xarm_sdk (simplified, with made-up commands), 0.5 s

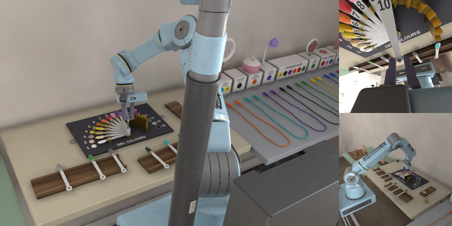R 552 0 899, -36 11 -93, -29 -96 0, 17. Base. Camera -444 513 1679, 68 -48 -56, -53 -84 8
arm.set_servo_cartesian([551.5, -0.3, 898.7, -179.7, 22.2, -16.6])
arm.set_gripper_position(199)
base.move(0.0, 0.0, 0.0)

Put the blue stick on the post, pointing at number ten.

arm.set_servo_cartesian([551.4, -0.4, 883.2, -179.7, 22.2, -16.6])
arm.set_gripper_position(0)
base.move(0.0, -0.1, 0.0)
